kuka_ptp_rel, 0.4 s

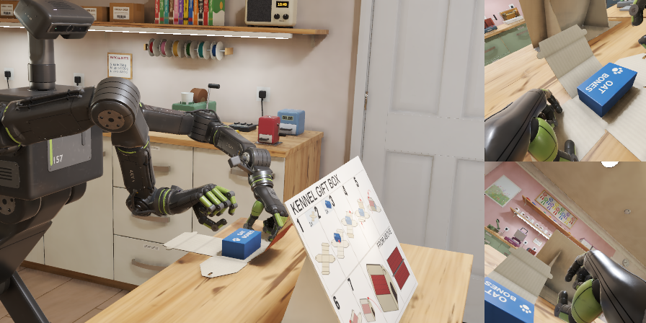R joints 108 -9 -141 110 -163 104 -33, 525 20 99, 83 0 -56, 56 0 83, 8, tips 17 30 107, 18 63 108, 7 43 73, -10 41 64, -21 40 58. L joints 72 56 -84 94 -91 41 -161, 530 195 0, -14 -35 -93, -94 35 1, 32, tips 15 -15 108, 16 -79 108, 6 -44 74, -10 -40 66, -21 -39 59. Torso joints 384. Base. Camera 1065 -1198 529, -38 90 -22, 92 40 3

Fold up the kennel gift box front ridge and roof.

R: PTP_REL {A1 0.21, A2 2.45, A3 1.44, A4 1.49, A5 -0.44, A6 -1.31, A7 -1.81}
R: GRIP(9.9)
R: SET_middle({middle_x 0.0, middle_y 0.1, middle_z 1.1})
R: SET_ring({ring_x 0.1, ring_y -1.5, ring_z 1.6})
R: SET_little({little_x 0.0, little_y -1.0, little_z 0.1})
L: PTP_REL {A1 0.02, A2 -0.05, A3 -0.01, A4 -0.03, A5 -0.04, A6 0.01, A7 0.04}
L: GRIP(32.1)
L: SET_thumb({thumb_x -1.2, thumb_y 0.1, thumb_z 0.1})
L: SET_index({index_x -0.1, index_y 1.3, index_z 0.0})
